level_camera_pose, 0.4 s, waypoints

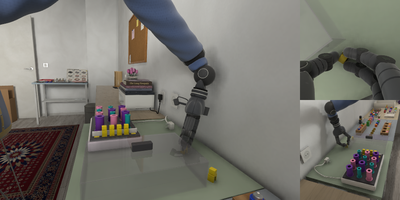R 143 266 564, -23 96 -13, 34 21 92, 8, tips 0 -34 176, 15 -4 168, -15 -3 168. Base. Camera 301, 1 18 98, 100 -4 0
R536567391477596487534521592008t500500500i500500500m500500500 B500500500

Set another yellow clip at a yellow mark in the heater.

R536567391477596487534521592000t500507500i500499500m500496498
